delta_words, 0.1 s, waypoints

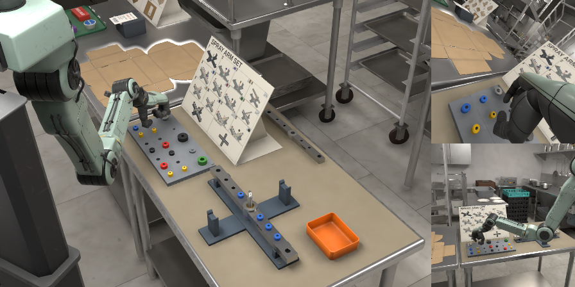R -269 1204 1657, 4 100 6, 54 -7 84, 12, tips 23 35 128, 23 78 130, 8 52 89, -13 48 80. Base. Camera 1265, -3 62 78, 100 4 0

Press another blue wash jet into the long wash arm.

R left 19 down 2 away 26 tipaway 0 open 1t499499500i500500500m500500500r500500500 B500500500
